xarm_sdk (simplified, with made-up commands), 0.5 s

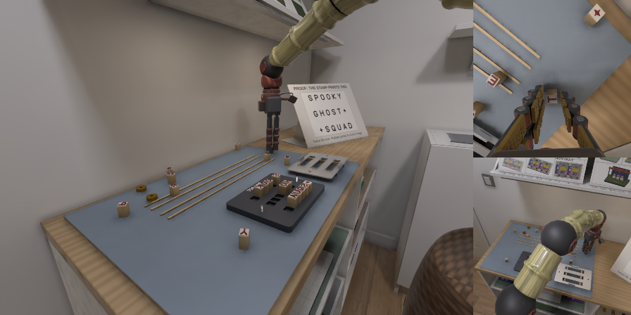R 716 7 47, -1 -1 -100, 90 -43 0, 28. Camera 68 533 261, 83 -47 -31, -50 -86 -3
arm.set_servo_cartesian([716.5, 7.2, 47.4, -179.9, 0.6, 64.8])
arm.set_gripper_position(177)

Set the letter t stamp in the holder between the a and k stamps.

arm.set_servo_cartesian([717.1, 7.3, 42.6, -179.9, 0.6, 64.8])
arm.set_gripper_position(75)
